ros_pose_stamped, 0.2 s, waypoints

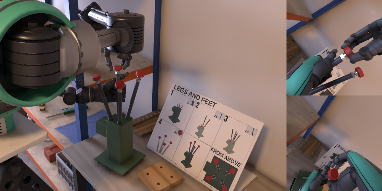R 513 87 389, -15 -14 -98, 96 -26 -11, 35, tips 11 21 124, 24 71 125, 6 71 125, -9 40 59, -21 40 53. L 507 19 317, 23 -96 16, -96 -20 18, 0, tips 62 -98 78, 23 -43 56, 5 -44 53, -13 -43 52, -28 -41 58. Base. Camera -284 -741 897, 66 58 -48, 66 -75 1
right_pose: {position: {x: 0.5128, y: 0.0872, z: 0.3893}, orientation: {x: 0.786, y: 0.609, z: -0.102, w: 0.012}}
right_gripper: {position: 0.0348}
right_thumb: {thumb_x: 0.0111, thumb_y: 0.0211, thumb_z: 0.1237}
right_index: {index_x: 0.0241, index_y: 0.0708, index_z: 0.1252}
right_middle: {middle_x: 0.0061, middle_y: 0.0710, middle_z: 0.1251}
right_ring: {ring_x: -0.0091, ring_y: 0.0403, ring_z: 0.0586}
right_little: {little_x: -0.0214, little_y: 0.0404, little_z: 0.0532}
left_pose: {position: {x: 0.5073, y: 0.0185, z: 0.3167}, orientation: {x: 0.544, y: -0.354, z: 0.549, w: 0.526}}
left_gripper: {position: 0.0000}
left_thumb: {thumb_x: 0.0623, thumb_y: -0.0984, thumb_z: 0.0779}
left_index: {index_x: 0.0232, index_y: -0.0430, index_z: 0.0557}
left_middle: {middle_x: 0.0051, middle_y: -0.0445, middle_z: 0.0529}
left_ring: {ring_x: -0.0128, ring_y: -0.0432, ring_z: 0.0518}
left_little: {little_x: -0.0282, little_y: -0.0408, little_z: 0.0584}
base: {forward: 0.0000, left: 0.0000, turn_left: 0.000}

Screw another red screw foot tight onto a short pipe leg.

right_pose: {position: {x: 0.5122, y: 0.0852, z: 0.3898}, orientation: {x: 0.614, y: 0.782, z: -0.104, w: -0.015}}
right_gripper: {position: 0.0354}
right_thumb: {thumb_x: 0.0136, thumb_y: 0.0213, thumb_z: 0.1242}
right_index: {index_x: 0.0242, index_y: 0.0718, index_z: 0.1252}
right_middle: {middle_x: 0.0061, middle_y: 0.0712, middle_z: 0.1252}
right_ring: {ring_x: -0.0101, ring_y: 0.0398, ring_z: 0.0625}
right_little: {little_x: -0.0205, little_y: 0.0384, little_z: 0.0562}
left_pose: {position: {x: 0.5059, y: 0.0168, z: 0.3155}, orientation: {x: 0.554, y: -0.358, z: 0.544, w: 0.519}}
left_thumb: {thumb_x: 0.0648, thumb_y: -0.0951, thumb_z: 0.0799}
left_index: {index_x: 0.0233, index_y: -0.0451, index_z: 0.0561}
left_middle: {middle_x: 0.0051, middle_y: -0.0466, middle_z: 0.0532}
left_ring: {ring_x: -0.0130, ring_y: -0.0446, ring_z: 0.0496}
left_little: {little_x: -0.0283, little_y: -0.0411, little_z: 0.0573}
